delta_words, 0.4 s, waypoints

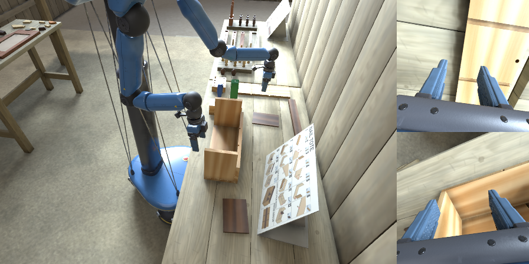R -2 833 797, 11 99 -5, 33 1 94, 80. L 409 922 1360, -4 100 -1, 19 1 98, 50. Base. Camera 993, 0 69 72, 100 1 0

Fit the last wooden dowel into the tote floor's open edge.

R right 0 L left 6 down 4 away 58 tipaway 1 ccw 2 tipright 2 B500500500
